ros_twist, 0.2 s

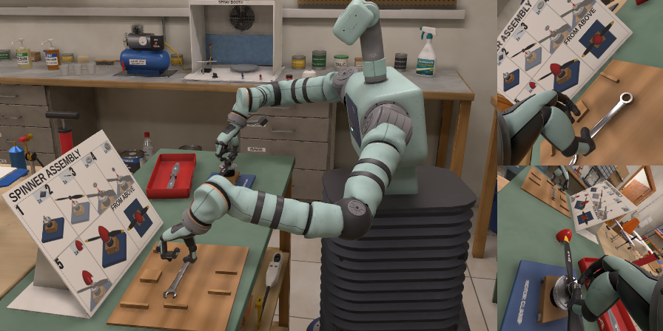R 498 -67 86, 0 0 -100, 77 63 0, 3, tips 15 27 89, 15 49 92, 5 36 54. L 587 464 45, 1 0 -100, -98 20 -1, 14, tips 14 -21 90, 14 -58 92, 5 -37 62. Base. Camera 416 1499 683, 1 -93 -36, -100 0 -1

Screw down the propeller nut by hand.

right_twist: {linear: {x: -0.001, y: -0.003, z: 0.000}, angular: {x: 0.00, y: 0.01, z: -1.96}}
right_gripper: {position: 0.000}
right_thumb: {thumb_x: 0.000, thumb_y: 0.000, thumb_z: 0.000}
right_index: {index_x: 0.000, index_y: 0.000, index_z: 0.000}
right_middle: {middle_x: 0.000, middle_y: 0.000, middle_z: 0.000}
left_twist: {linear: {x: 0.000, y: 0.000, z: 0.000}, angular: {x: 0.00, y: 0.00, z: 0.00}}
left_gripper: {position: 0.014}
left_thumb: {thumb_x: 0.000, thumb_y: 0.000, thumb_z: 0.000}
left_index: {index_x: 0.000, index_y: 0.000, index_z: 0.000}
left_middle: {middle_x: 0.000, middle_y: 0.000, middle_z: 0.000}
cmd_vel: {linear: {x: 0.000, y: 0.000}, angular: {z: 0.00}}
